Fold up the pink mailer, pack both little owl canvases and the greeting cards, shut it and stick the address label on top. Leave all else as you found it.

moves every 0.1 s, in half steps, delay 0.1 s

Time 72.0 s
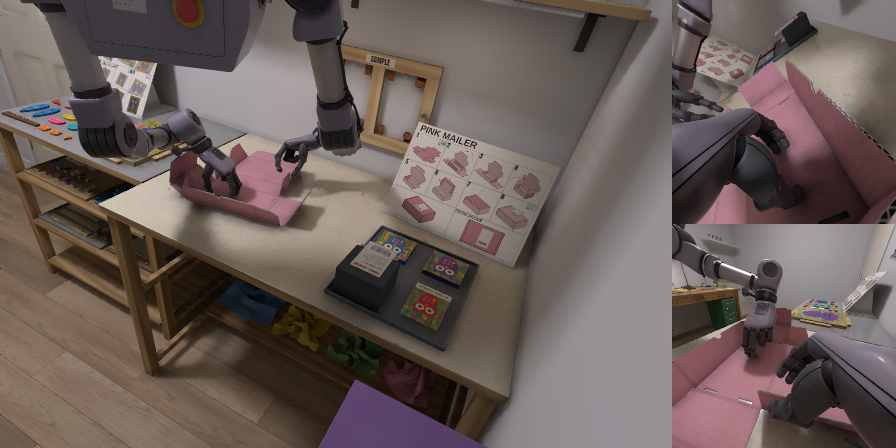C534 R476652532473582450406489533031t515524624i523570625m505570625r489540566l473538560e510588479 L429665514499600500402500520052t516488624i524420625m505420624r489460567l473462560e388596449

R502518500 Lm500499501
hold
Lt499498500
Lt498498501m500498502
hold
Lt498497501i500499502m500497502
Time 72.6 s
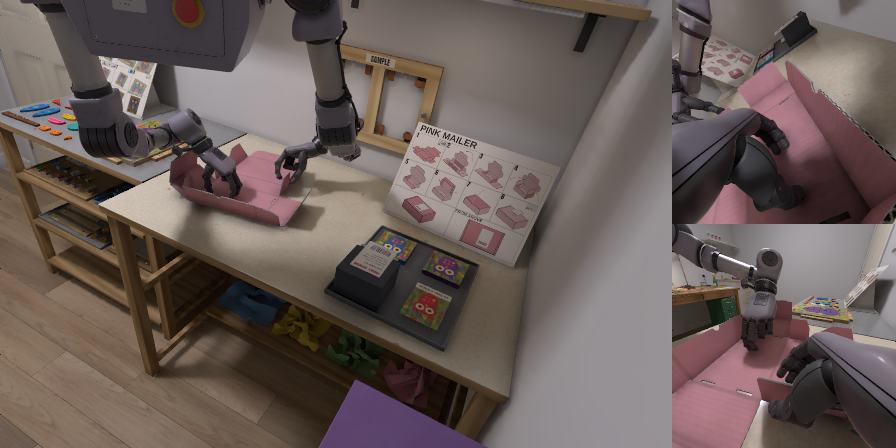C534 R477655532473582450406489533031t515524624i523570625m505570625r489540566l473538560e510588480 L429665514499600500402499520052t516488624i523420625m505421625r489460567l473462560e388596449

R502498500
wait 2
Lm500497501
Lt497498499i500498500
Lm500496501
Rt500503500i500496500m500496500
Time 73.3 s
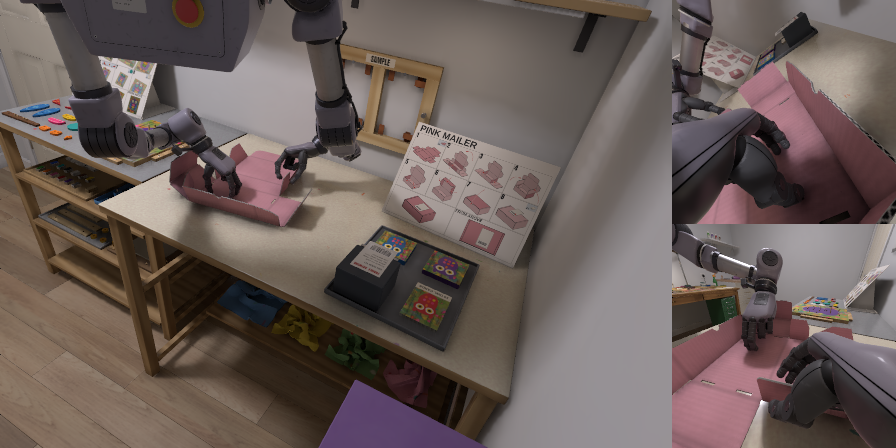C534 R477655532473582450406489533031t515524624i523570625m505570625r489540566l473538560e510588479 L429665514500600500402500520052t515487624i523420626m505420625r489460567l473462560e388596449

Rt500505500i500495500m500495500 L499524496
Ri500495500m500495500 Lt498498500
Rt500504500i499495500m500495500
Rt500504500i499495500m500495500
Rt500504500i499494500m500495500 Lm500496501
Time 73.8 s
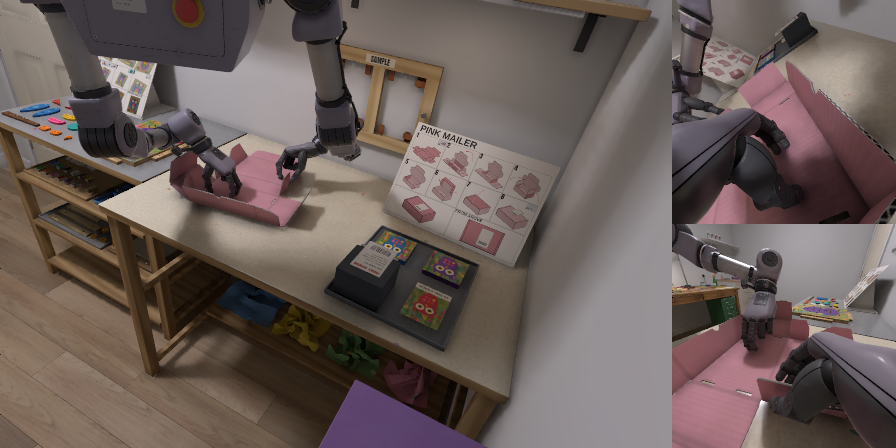C534 R477655532473582450406489533017t515530624i522562626m505562625r489540566l473538560e510588479 L428665514500600500402500520052t515487624i523420625m505420625r489460567l473462560e388596449

Rt500504500i499494500m500495500
Rt500504500i499494500m500495500 Li500498500m500495501
Rt500504500i499494500m500495500
Rt500504500i499494500m500494500
Rt500504500m500494500
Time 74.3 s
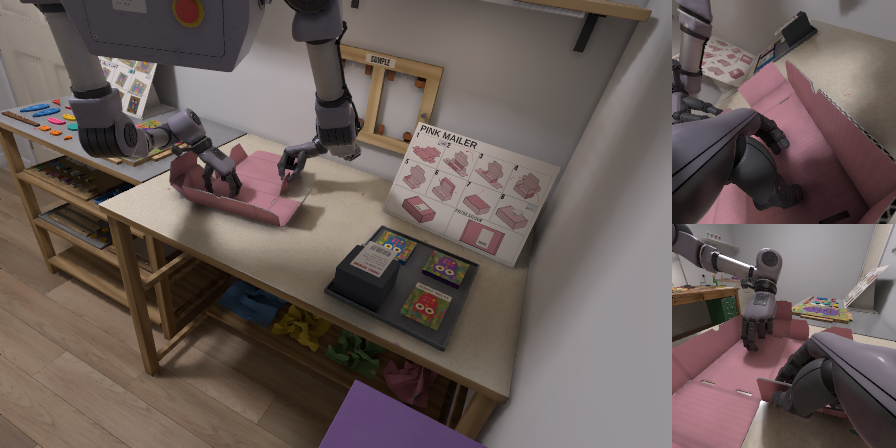C534 R477655532473582450406489533002t515536624i521553626m505554626r489540566l473538560e510588479 L428665514500600500402500520052t515486624i524419625m505420625r489460567l473462560e388596449

Rt500505500i500497499 Lm500495502
Rt501508498i500494498m500497498r500500499l500500499
Rt503521491i499489495m500491494r500500497l500500497 Lt499498500i500499501
Rt504532483i499482492m500485490
Rt505534481i498481490m500483489r500500497l500500497
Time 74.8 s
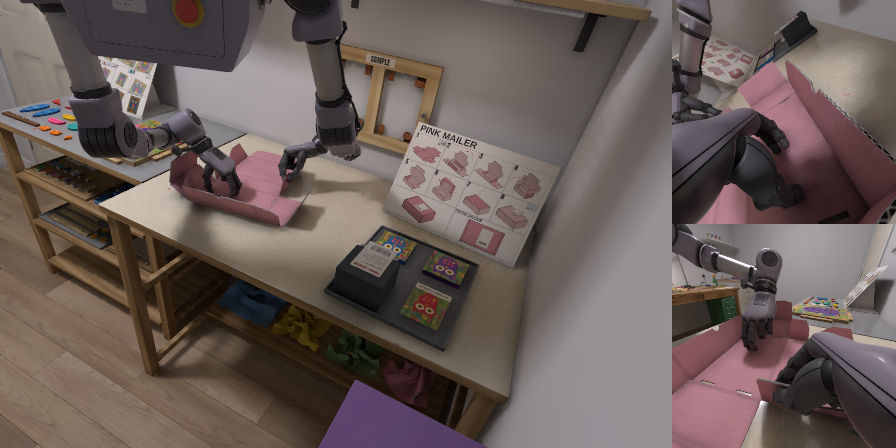C534 R477655532473582450406489533000t515539624i521551625m505552625r489540564l473538557e510588479 L428665514500600500402500520052t515486624i524420625m505420625r489460567l473462560e388596449

Rt505534482i498480491m500483490r500500497l500500498 Lm500495502
Rr500500497l500500498
R502496496508500497500r500500497l500500498
R500492486523500493500r500501497l500500498 Lt499499500
R497486477534500488500
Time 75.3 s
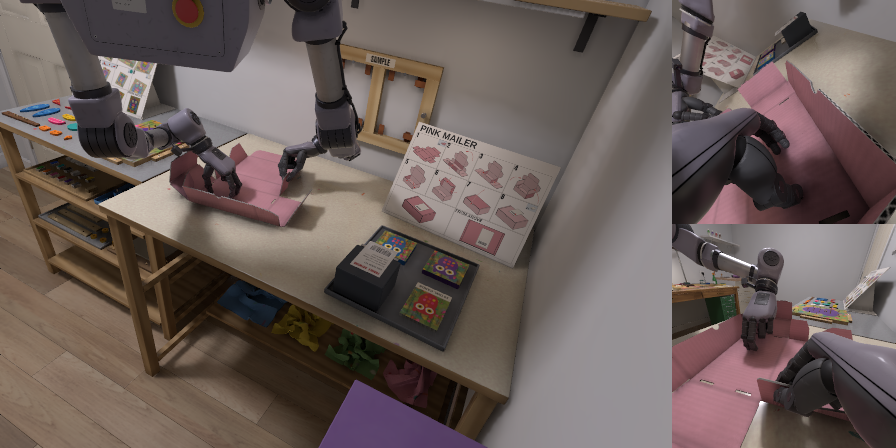C534 R476655531475586456406489532000t514539624i521550626m505552625r489541559l473538554e510590474 L428665514500600500402500520052t515486624i524419625m505420625r489460567l473462560e388596449

R495486473536500486500t506534482r500501497l500501498
R495488473536500488500
R495488473536500488500
R494490469538500489500r500501499l500501499 Lm500494502
R494492469538500489500
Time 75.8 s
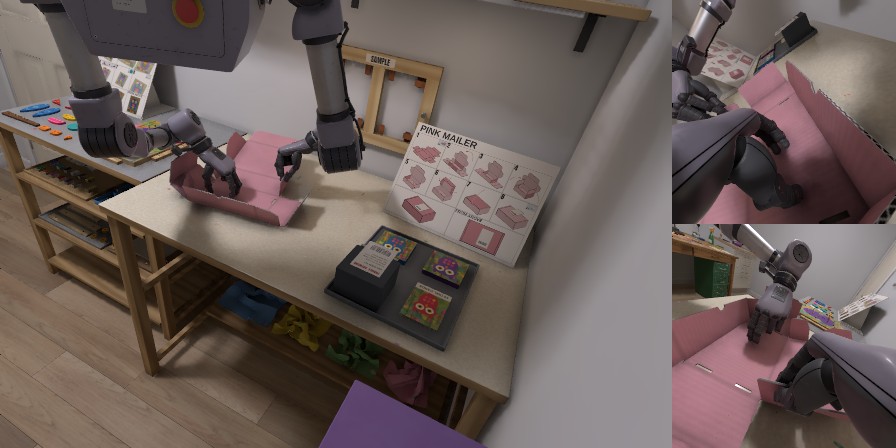C534 R474652525486599491405489528000t514539624i521550626m505552625r488542556l472539552e512594451 L428665514500600500402500520052t515486624i524420625m505420625r489460567l473462560e388596449

R494494469536498488500
R492496469538500489500 Lt500499501
R492500467538500489500
R492502465538500489500
R494506467536500488500
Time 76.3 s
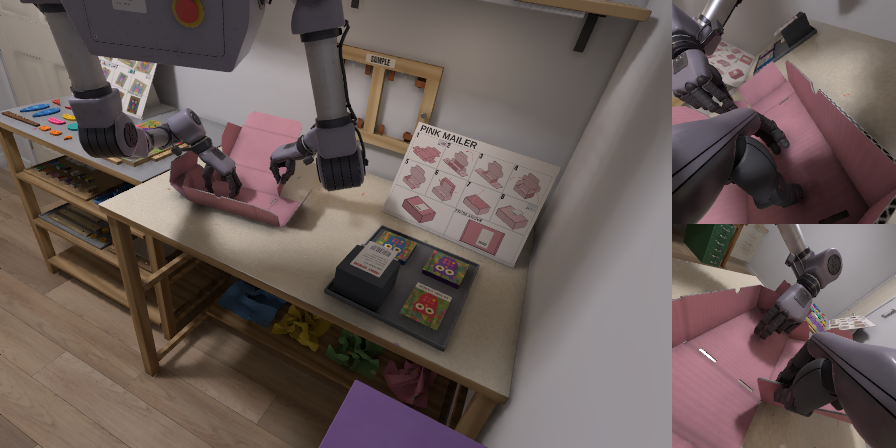C534 R473652519496597525404490524000t514539624i521550626m505551625r488543556l472539552e512592431 L428665514500600500402500520051t515486625i524419626m505420625r489460567l473462560e388596449

R492508467538500489500
R494512467538500487500 L498516498500498500500t500501500
R492514467536500488500 L496502498499498494500i500500501
R495514473530500490500 L495478495498498486500
Rt507534482l500501499 L491448495497496477500i500501499m500497501
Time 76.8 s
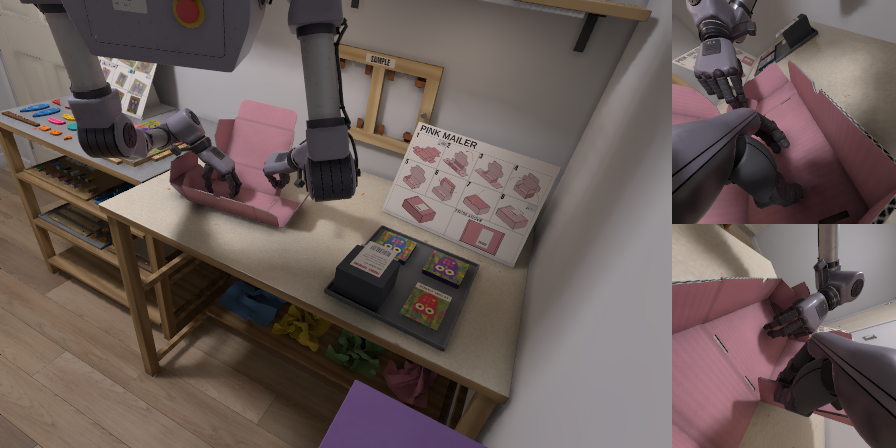C534 R471654514504586551403492522000t514539624i521550626m505551625r488543556l472539552e505588413 L428663514505600499402505520054t515486625i524419626m505415627r489460567l473462560e386597448

L485428494497492473500m500504499
R500506500 L475420489496486471500m500505498
L465424477496480471500
L459432471497474473500
L455440472497470475500m500501500
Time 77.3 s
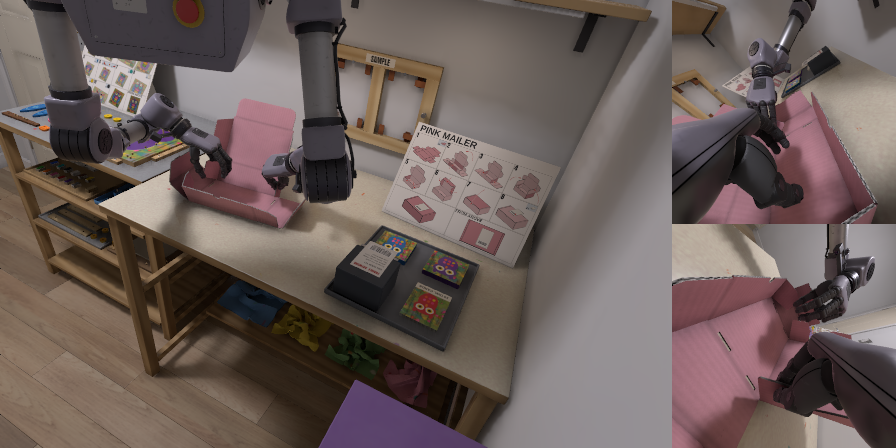C534 R471654514505585552403492522000t514539624i521550626m505551625r488543556l472540551e504588413 L422644510528596500404528505052t515487625i524420625m505419625r489460567l473462560e374596438

L449448475497470477500
L437460484497470479500
L426472493494468483500
L415484503490466487500
L406496512489464489500
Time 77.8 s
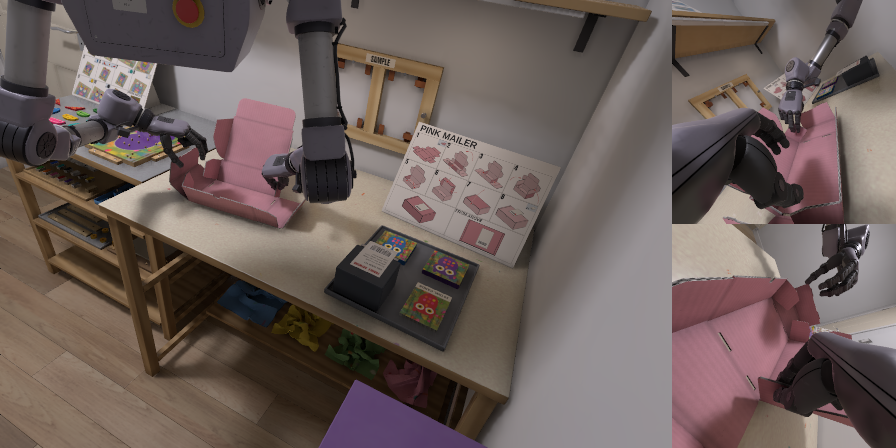C534 R471654514505585552403492522000t514539624i521550626m505551625r488543556l472540551e504588413 L405634507542590505412542477052t515487625i524420625m505420625r489460567l473462560e353590426

L403502516489466491500
L403502518489466491500
L409502519489470491500
L426502515491474493500
L450502510494482497500
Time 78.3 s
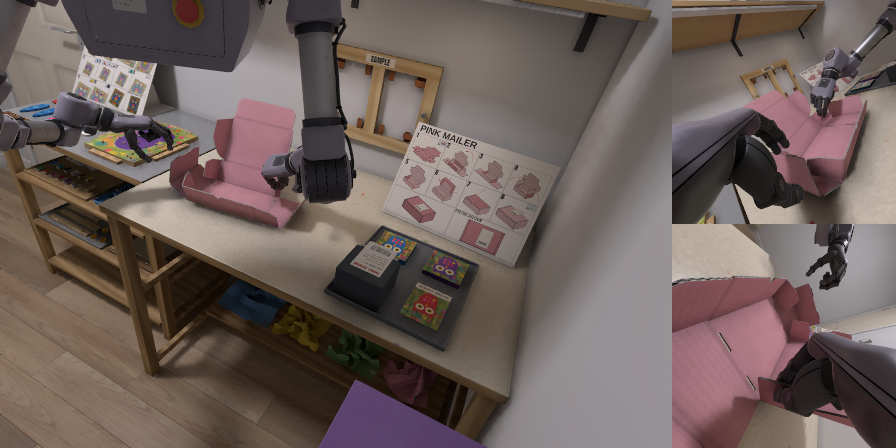C534 R471654514505585552403492522000t514539624i521550626m505551625r488543556l472540551e504588413 L381635512548587509427545449052t515487625i524420625m505420625r489460567l473462560e335582423

L475502503496490500500
hold
Rt508534481
R500506498 L500500500
hold
hold
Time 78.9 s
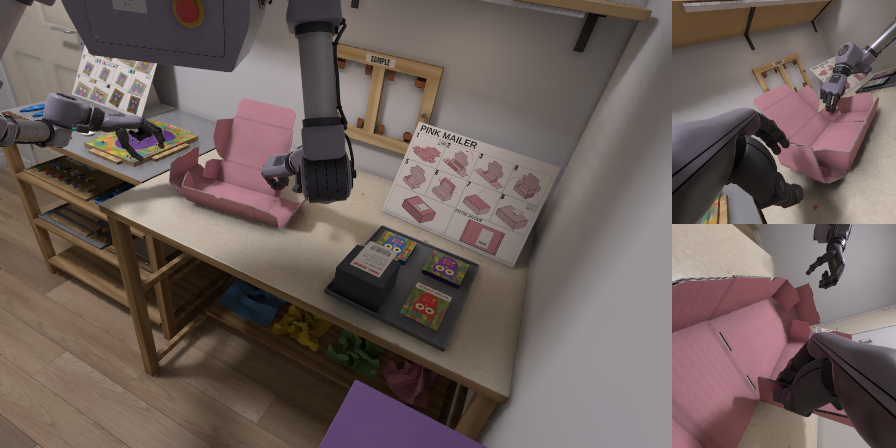C534 R471654514505585552403492522000t515539624i521550626m505551625r488543556l472540551e504588413 L379635512548587510429545446052t515487625i524420625m505420625r489460567l473462560e333580423

L500500502
hold
hold
hold
L500506502499494496500t500504499i500496500m500496500
L498514504495486491500t500507499i501493500m500492500
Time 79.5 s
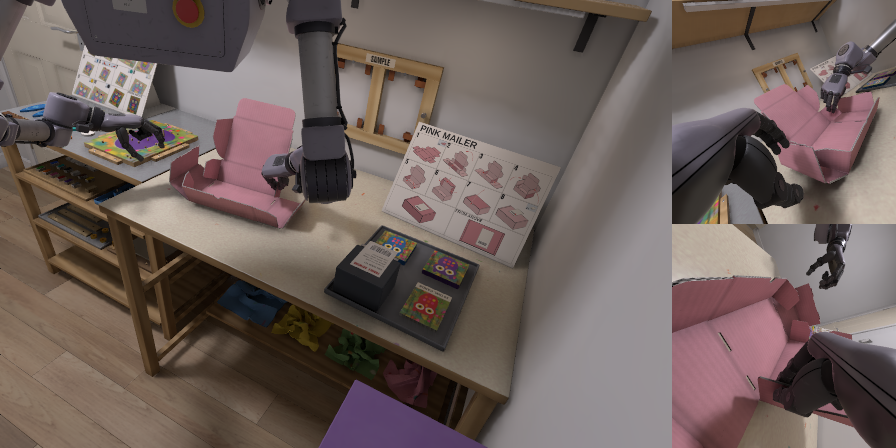C534 R471654514505585552403492522000t515539624i521550626m505551625r488543556l472540551e504588413 L379635513549587510430546445054t515488625i524419625m505419625r489460567l473462560e334581423

L496524503492478487500t500509500i501492500m500491500
L493530505490472485500t500506500
L495534505490470485500
L497538506492472487500
L506544501495482491500
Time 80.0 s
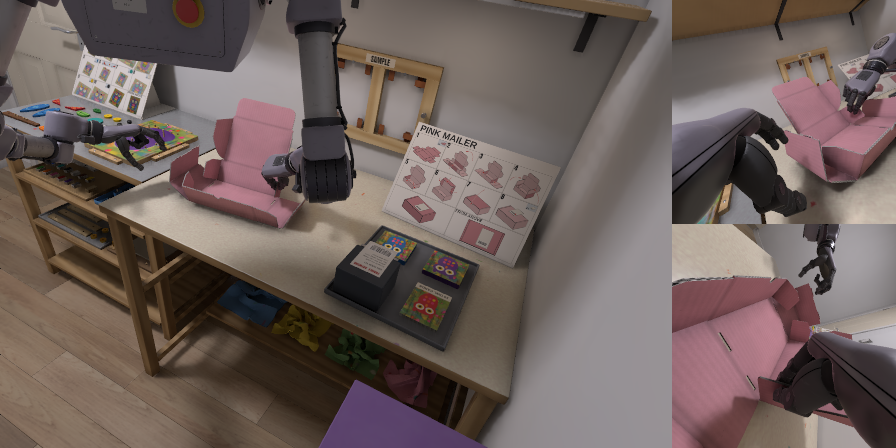C534 R471654514505585552403492522000t515539624i521550626m505551625r488543556l472540551e504588413 L379644515557581516453548426070t515496624i524411625m505410625r489460567l473462560e341584420

L517548496499490496500
L538530489
L553512482500500500500
L561502477
L562502475502500498500
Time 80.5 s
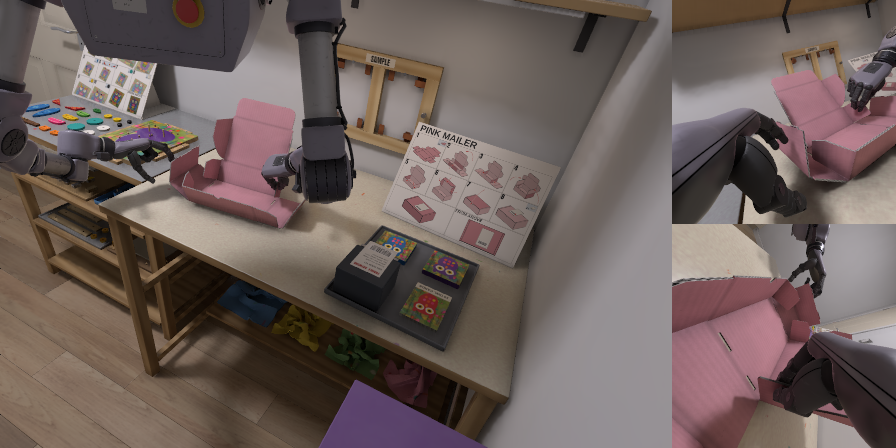C534 R471654514505585552403492522000t515539624i521550626m505551625r488543556l472540551e504588413 L389649512558580517455549425070t515496624i524411625m505410625r489460567l473462560e352587418

L560502473504500497500
L560502469
L558502469
L554500472498500502500
R499508494506500497500 L547500478496500501500i500500501
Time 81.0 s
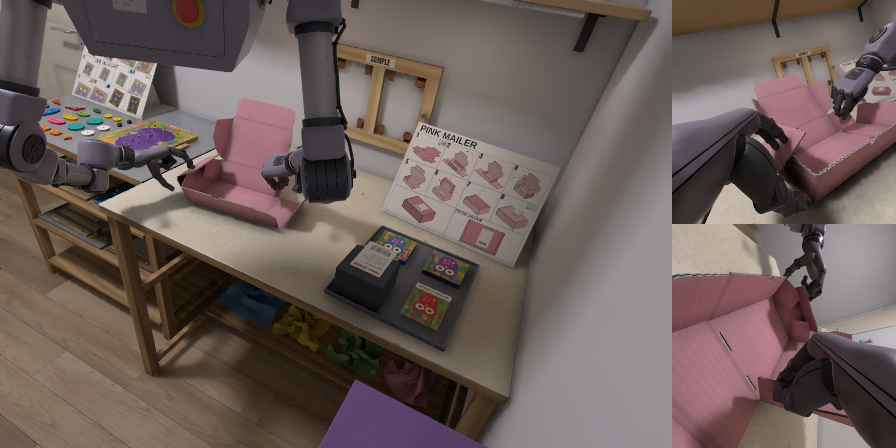C534 R471654514505585552403492522000t515539624i521550626m505551625r488543556l472540551e504588413 L404649505558579519455550426071t515496624i524410625m505410625r489460567l473462560e365587411

R497512490515500496500 L540502483496500501500m500501500
R496516485519500494500 L532504488491502505500
R498516486521500493500 L525504493489502507500
R496516487521500493500 L516504498489500507500i500500499m500503500
R498516488519500492500 L510506499489500505500
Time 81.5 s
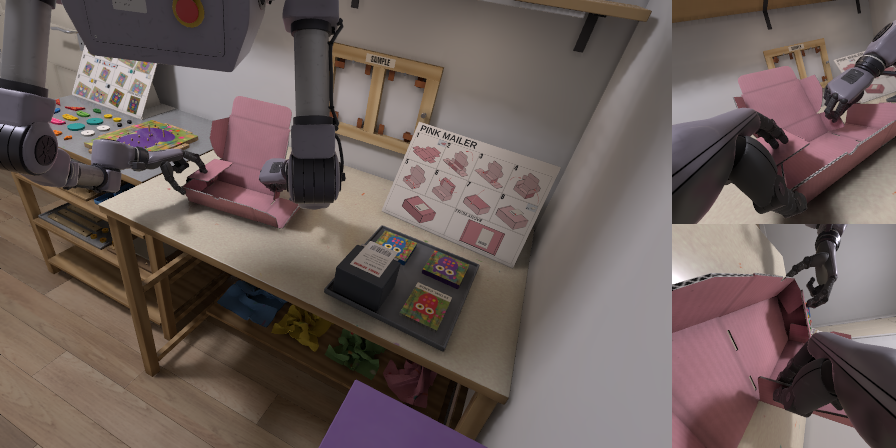C534 R470655512508575566402493520000t515539624i521550626m505551625r488543556l472540551e497586407 L412649502555582513454544423072t515496624i524410626m505409625r489460567l473462560e370587408

R499514492 Lm500503501
R500510498504502499500
L500508502498500502500
Lm500504501
Lt502492500
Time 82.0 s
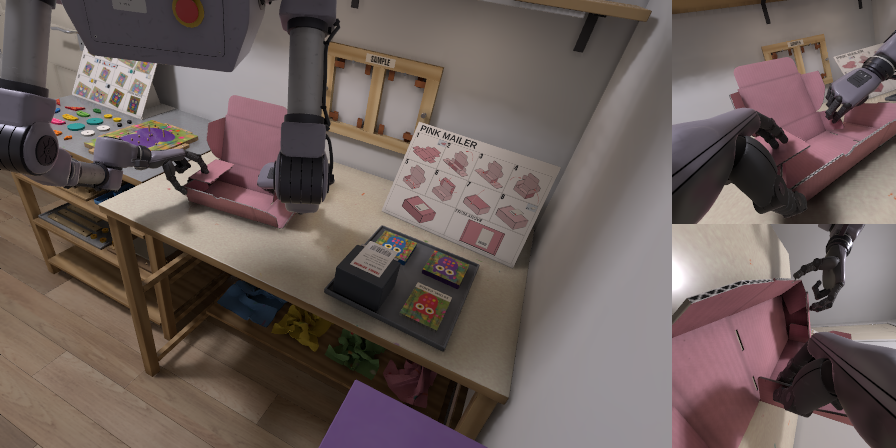C534 R470656511510571569402494520000t515539624i521550626m505551625r488543556l472540551e494585405 L412649502555583512453542422071t515496624i524410625m505409625r489460567l473462560e370587409

Lt504477500
Lt503479502m500504502
Lt503479500
Lt503477498
Rt507534482i498480490 Lt504472494m500504500
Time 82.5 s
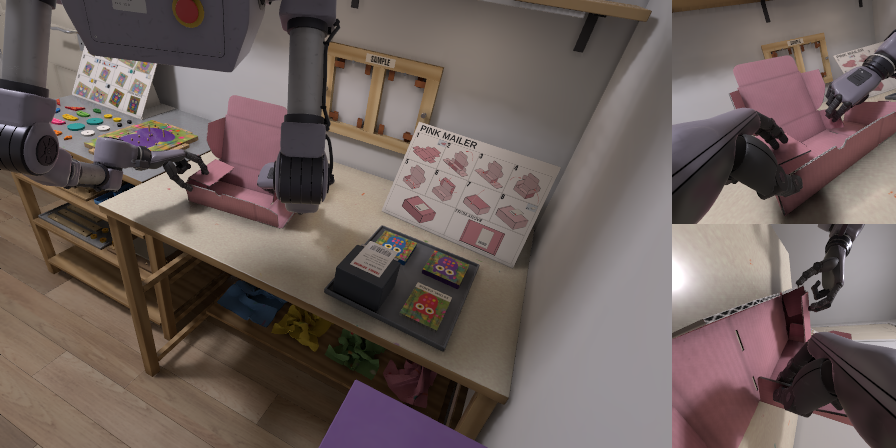C534 R470656511510571569402494520000t515539624i521550626m505551625r488543556l472540551e494585405 L412650502554583511453541422048t519472626i524410625m505409626r489460567l473462560e370587409

R502506500 Lt504472492
Lt504472490
Lt503479490
Lt501491494
L500502500t496521508
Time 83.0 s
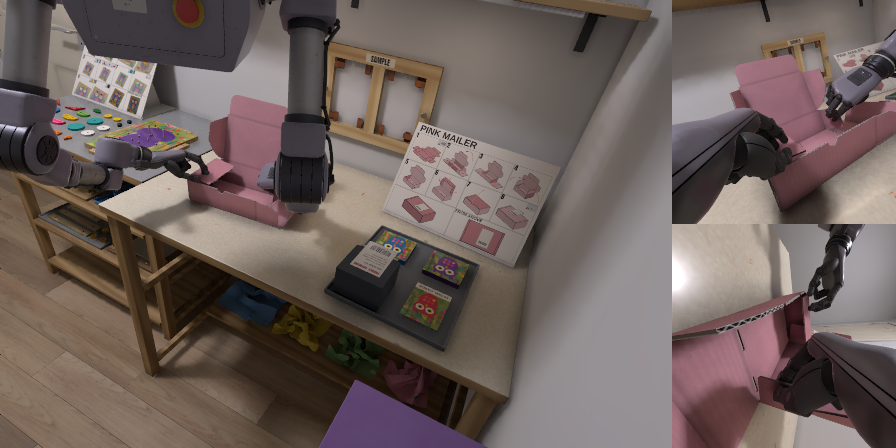C534 R470656511510571569402494520000t515539624i521550626m505551625r488543556l472540551e494585405 L413650502554583511453541422012t524437614i524410625m505409626r489460567l473462560e370587409

Lt496524510
Lt497518508
hold
R500508498502500498500 Lt499509503
R499514494513500496500 L500510498498500502500t498510502
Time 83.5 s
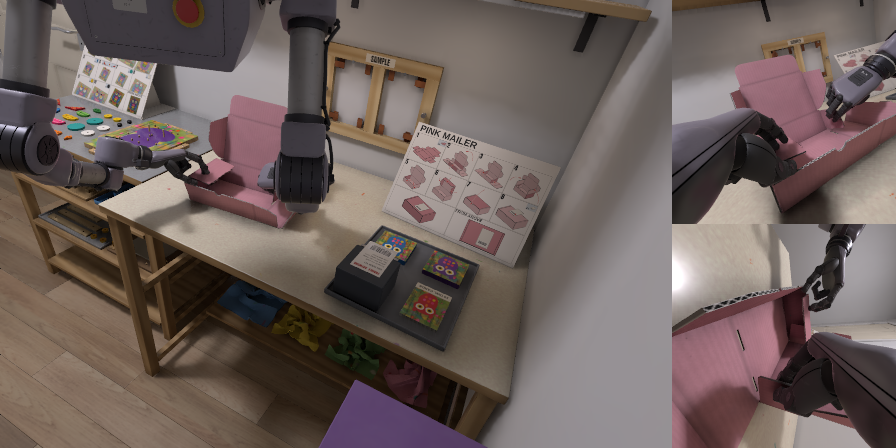C534 R470656511510571570402494520000t515539624i521550626m505551625r488543556l472540551e493585405 L413650502554583511453541422032t520457624i524410625m505410626r489460567l473462560e370587409

R496520487523500493500 L500518498496500503500t498512501
R496524485525500491500 L502524498493500505500t498513501
R497524490523502491500 L502528498491500507500t498513501
R499520492517502492500 L502530498489500507500t498514502
R499520492511502493500 L500534496487500508500
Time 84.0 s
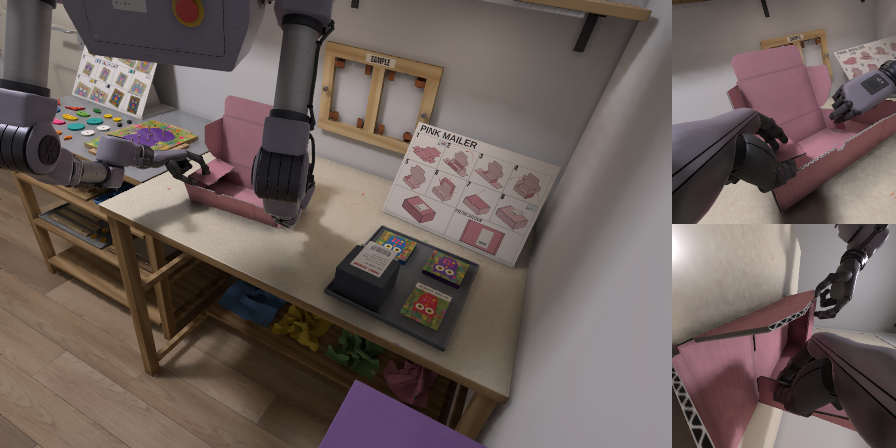C534 R470658509514554583402496519000t514539624i521550626m505551625r488543556l472540551e483584403 L413650503553584509452538421032t521457620i524410625m505411624r489460567l473462560e370587410

R501518494504500497500 L500534496
Rt506534482
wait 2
Lt498516502m500501500
Lt496530504
Lt496530504m500501501
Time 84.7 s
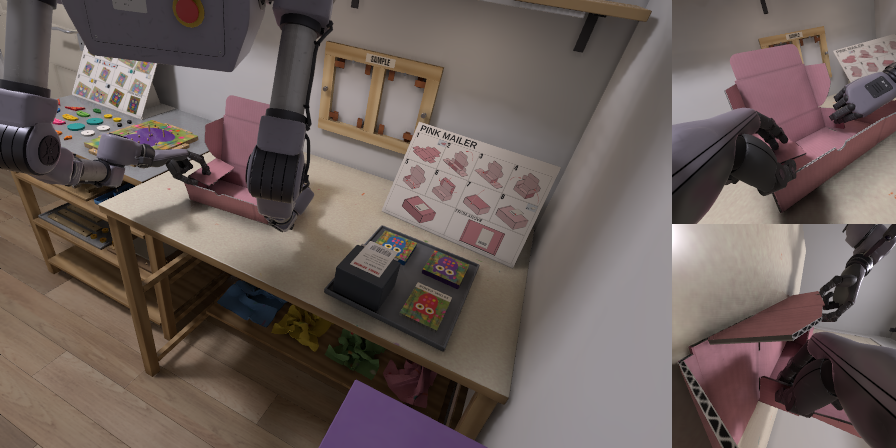C534 R470659509515552584402496519000t512539623i521550626m505551625r488543556l472540551e482584403 L413650503552585507451537421033t521458618i524410625m505411621r489460567l473462560e370588410

Lt496529504
Lt495529503m500500502
hold
Lt495530506
Lt494532507
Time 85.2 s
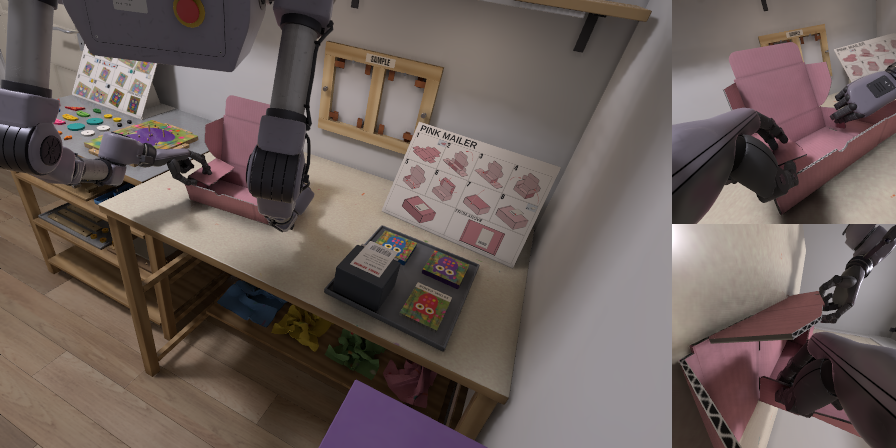C534 R470659509515552584402496519000t512539623i521550626m505551625r488543556l472540551e482584403 L414650504552585507451536420035t521462616i524410625m505413621r489460567l473462560e370588411

hold
hold
L491534489497508508500
L489534491500518512500
L485534492502526516500
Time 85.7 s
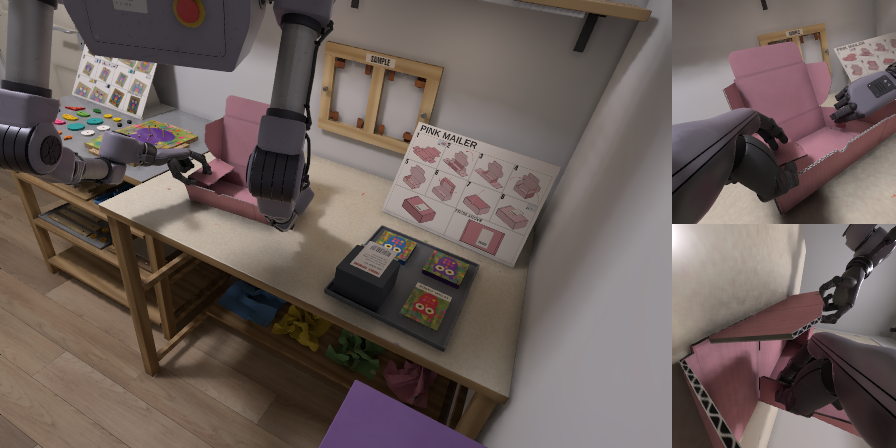C534 R470659509515552584402496519000t512539623i521550626m505551625r488543556l472540551e482584403 L414650504551586506448536422036t523463617i524410625m505413621r489460567l473462560e369588412

L485534494504528517500
L484534496506530519500
L484532498508530519500t490526507
L482532500510530519500t488533506
L484532502512530518500
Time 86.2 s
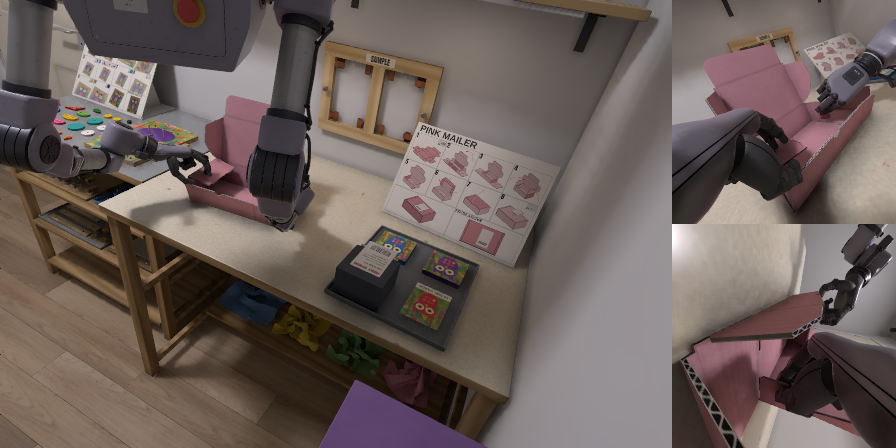C534 R470659509515552584402497519000t512539623i521550626m505551625r488543556l472540551e482584403 L412651506540592502426533442036t525462618i524410625m505412621r489460567l473462560e364591419

L484532502512530518500t489534506
L484532502512530516500t491535505
L482532502514530514500
L479532505517532512500t488535504
L476532511515536512500
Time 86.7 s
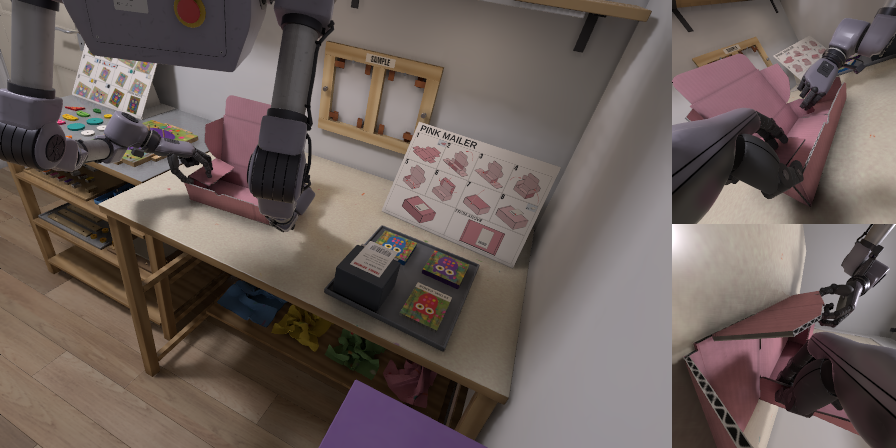C534 R470659508515552584402497519000t512539623i521550626m505551625r488543556l472540551e482584403 L411651508531595505411530466038t528463619i524410625m505410623r489460567l473462560e363592425

L478530513511538509500t488525505
L482530516511540505500t487534504
L482530516512540503500
L483530520510542503500t487534504
L487530521510542503500t487535505
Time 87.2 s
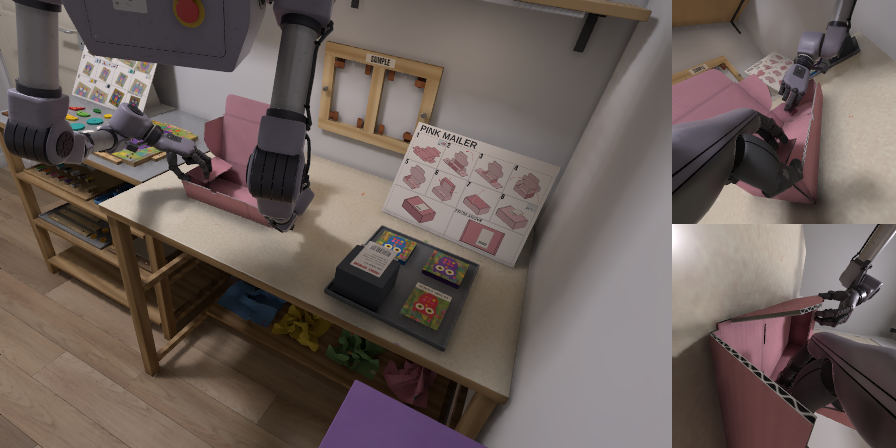C534 R470659508514552584402497519000t512539624i521550625m505552625r488543556l472540551e482584403 L409651510527596503404527495036t528462618i524410625m505411623r489460567l473462560e362595437

L489528521508540501500
Ri498481491 L492528519506536497500
L492528515506522497500t487536505
L493528507504510497500t488536505
hold
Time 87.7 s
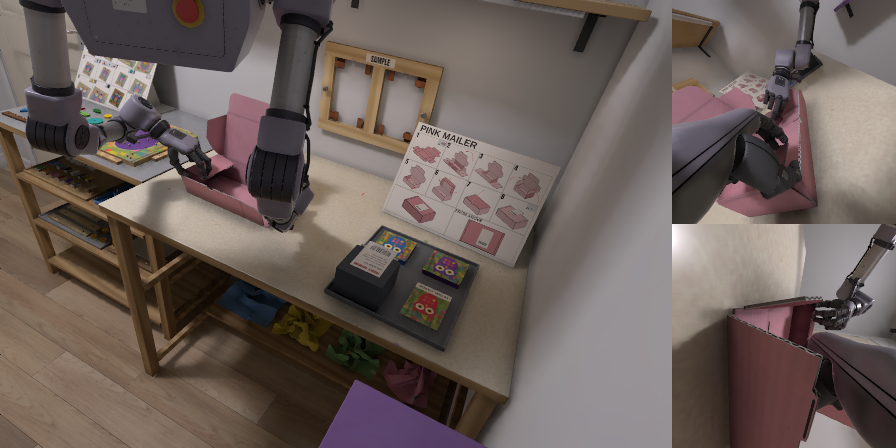C534 R469659508514552584402496519000t512539624i521550625m505552625r488543556l472540551e482584403 L408651514525597501405525520038t525464620i524410625m505412623r489460567l473462560e364596446

Lt490535504
Lt491533503
R500500502500500500500 L500500502500500500500t491532502
Lt491530502
Rm500481489 Lt496525500
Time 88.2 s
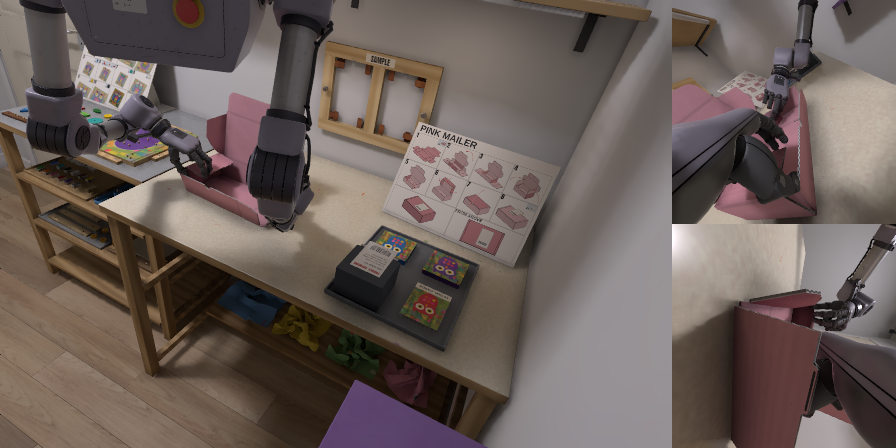C534 R469658508513552585402496518000t512539624i521550626m505552625r488543556l472540551e483584403 L409650514524597501405523519057t516483623i524410625m505412623r489460567l473462560e364596446

L494506499t498520499
Lt498519499
R500508500 L492510499t498519499
R502516500498504498500 L484526500500504496500t499515500
R502524498 L480538498500506496500t501508500
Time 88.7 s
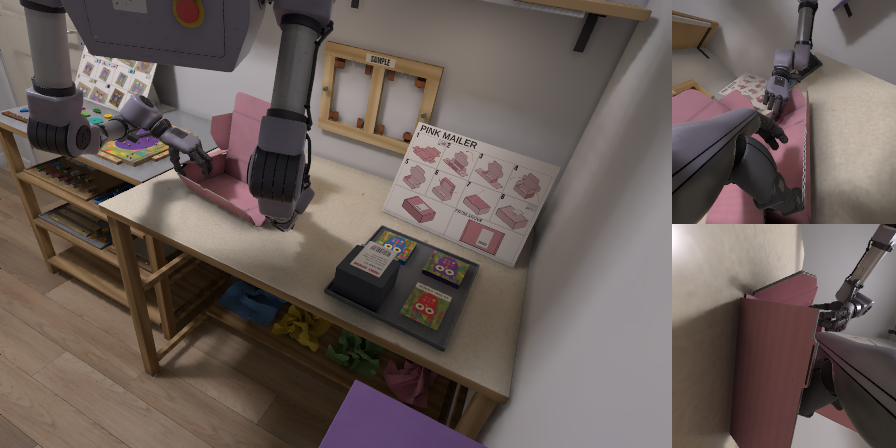C534 R469658508513552585402496518000t512538624i521550626m505552625r488543556l472540551e483584403 L408650514526596502406525521063t514489624i524410625m505412623r489460567l473462560e364596446

L482540498t501505500
R502522500496504498500 Lt501508500
R504520500 Lt501510500
L491532495494500499500
hold
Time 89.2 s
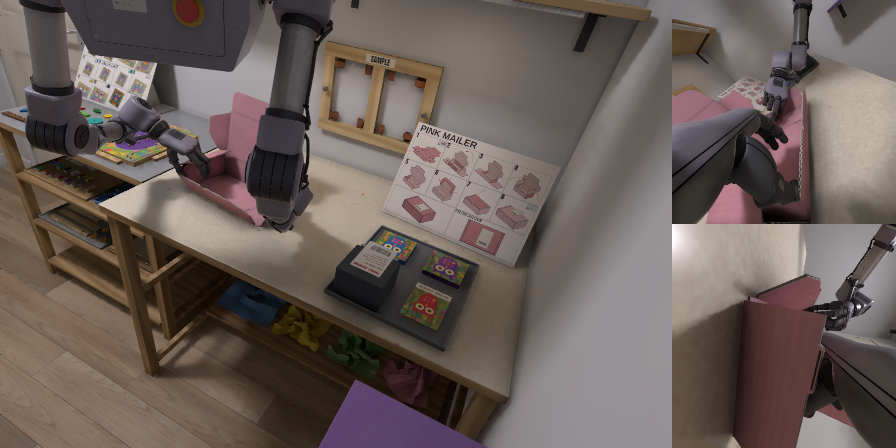C534 R469659508514552585402497518000t511538623i521550626m505553625r488543556l472540551e482584403 L408651514528596504406526523055t515481624i524410625m505412623r489458568l473462560e363596446

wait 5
L491522495t501504500r500501499
L493514495t500501500r500501500
L497504496t500501500r500500501
L500492496i500499500m500499500r500501500
L505478495t500503500i500498500m500498500r500500499
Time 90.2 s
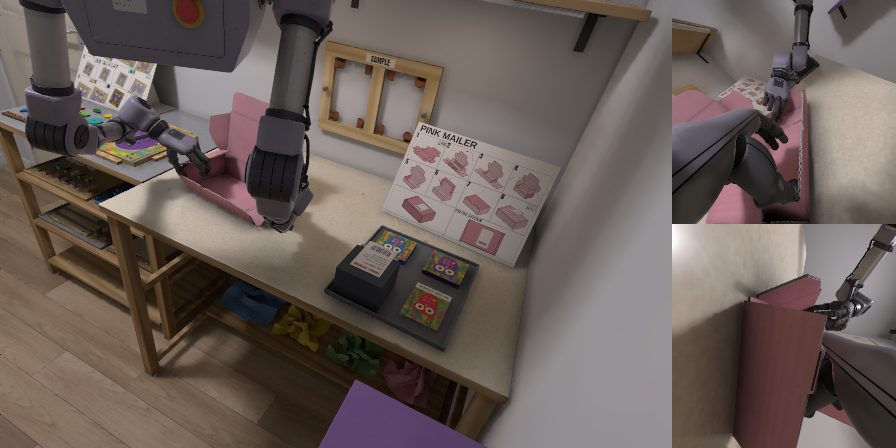C534 R469659508514552584402497518000t511539623i521550626m505552625r488543556l472540551e482584403 L407651514527596502406526523055t514480624i524410625m505412623r489458569l473462560e363596446

L506466497i500498500
L504456499t501506500i500496500m500496500
L500450502498496498500t501510501i500496500m500495501r500501500
L493456507493488491500t500511500i500498500m500497501r500501499
Rm500483490 L487466508488480486500t500509500i500501500m500500501r500501499
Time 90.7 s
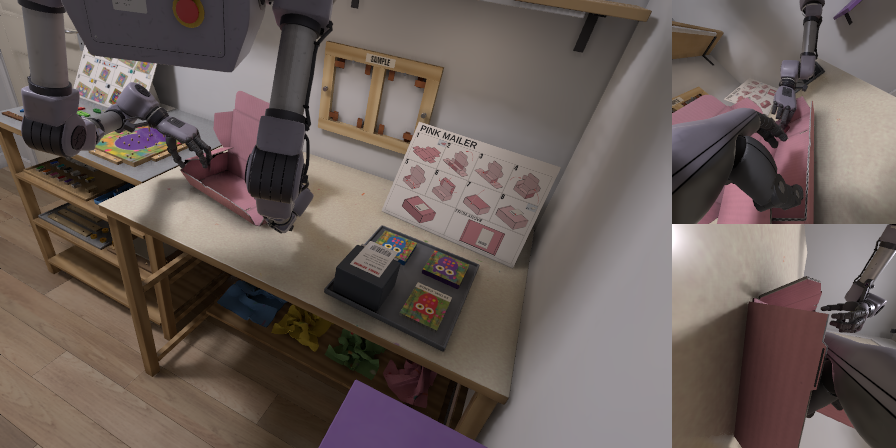C534 R469660508514552584402497519000t511538624i521550626m505552625r488543556l472540551e482584403 L408640514529596500406529518070t515491624i525405625m505406624r489459567l473462560e361595445

L482482512486474484500t500505500i500503500m500502501r500501499
L483496510486470482500i500503500m500503501
L483504510486468482500i500503500
L485504510486470484500i500503500m500502500
L485502510486470482500
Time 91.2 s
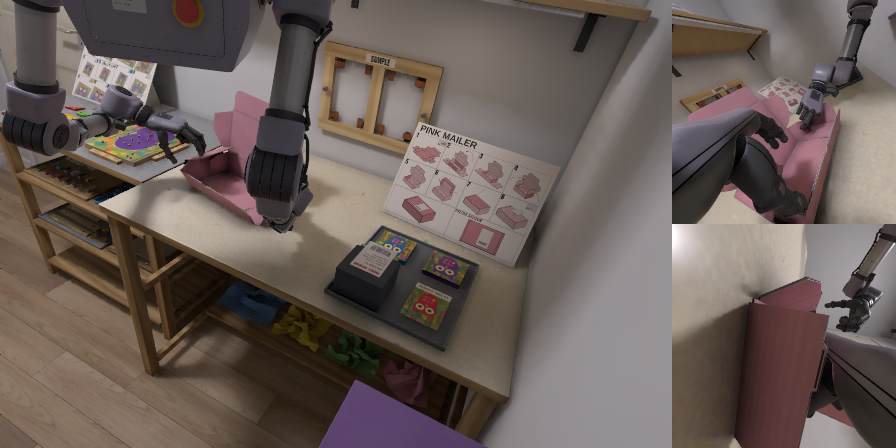C534 R469660508515552584402497519000t511538624i521550626m505552625r488543556l472540551e482584403 L403637517546589498412545486071t515496624i524410625m505409625r489460566l473462560e355594442

L483502510488470482500m500501500
L483504508488470484500
L485502510488470484500
L489504507488474486500
L491502507491480489500
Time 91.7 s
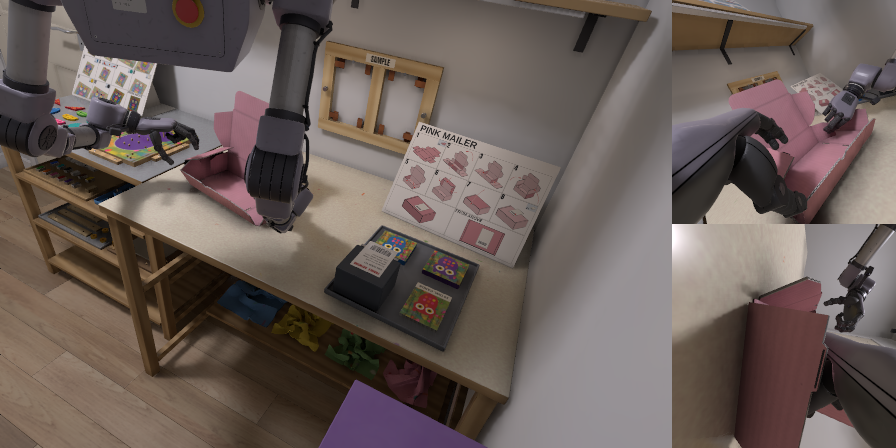C534 R469660508515552584402497519000t511539624i521550626m505552625r488543556l472540551e482584403 L400637519557582501424553462071t515496624i524411625m505410625r489460566l473462560e352592437

L493502505493486491500
L494502503495490493500
hold
L500500500500498500500
hold
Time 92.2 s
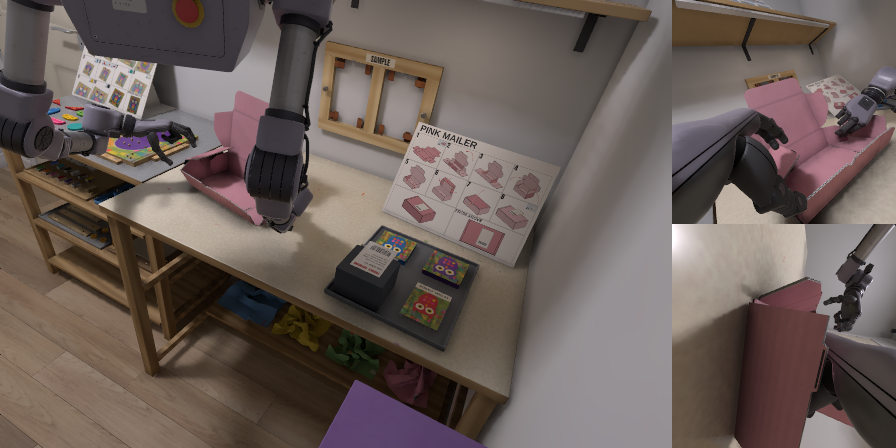C534 R469660508515552584402497519000t511538624i521550626m505552625r488543556l472540551e482584403 L399637520561579502430555454071t515496624i524411625m505410625r489460566l473462560e352592435

hold
L501506504498498500500t500501500i500499500m500499500
L501510508496496498500t500505500i500495500m500496500
L502516516492494497500t500508500i501492500m500492500
L502522518490492497500t500507500i501493500m500493500
